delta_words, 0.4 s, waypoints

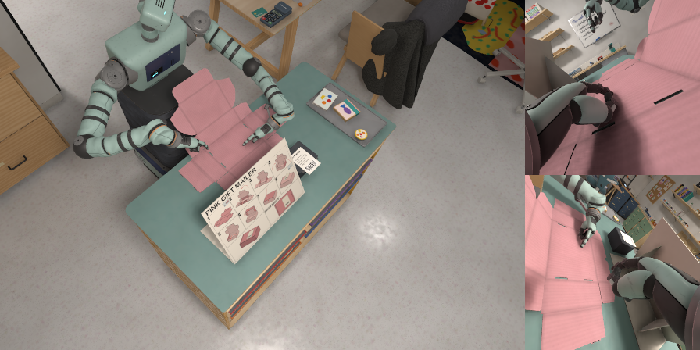R -206 1272 753, 7 100 3, 100 -7 5, 0, tips 28 66 79, 24 92 102, 4 34 54. L 25 1433 911, -46 88 -9, 53 35 77, 0, tips 28 -65 79, 24 -92 102, 5 -33 53. Base. Camera 2239, 5 89 46, 100 -5 0

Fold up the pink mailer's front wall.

R right 104 down 44 away 1 cw 31 tipleft 9t500500500m500500500 L right 1 down 6 away 1 tipaway 1t500500500i497510504m499499501 B500500500
